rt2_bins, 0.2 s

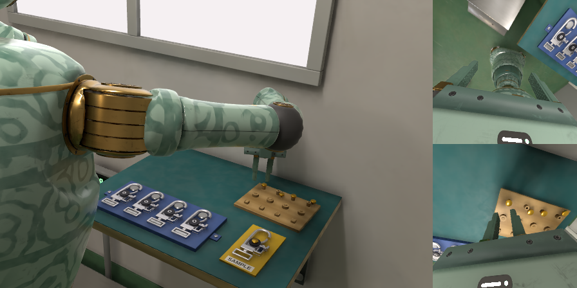R 558 -437 59, 0 1 -100, 14 -99 -1, 24. L 319 99 199, 0 0 -100, 1 -100 0, 110. Camera -477 -493 629, 89 16 -42, 21 -98 6

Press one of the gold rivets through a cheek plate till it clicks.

0 136 122 124 128 128 128 199 128 128 128 128 128 128 0
